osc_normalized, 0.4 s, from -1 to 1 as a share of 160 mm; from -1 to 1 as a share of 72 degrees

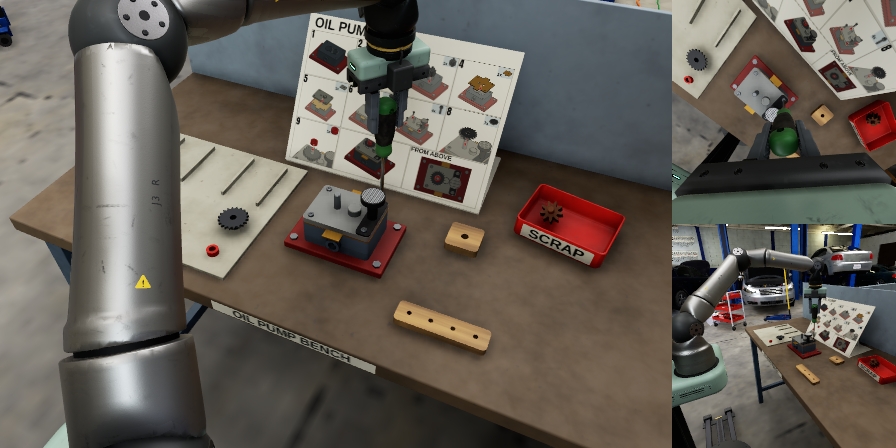R 637 29 249, 0 0 -100, 76 -65 0, 33. Camera -47 -217 741, 64 31 -70, 43 -90 -1

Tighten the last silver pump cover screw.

[0.000, 0.001, 0.000, 0.001, 0.001, 0.639, 0.98]
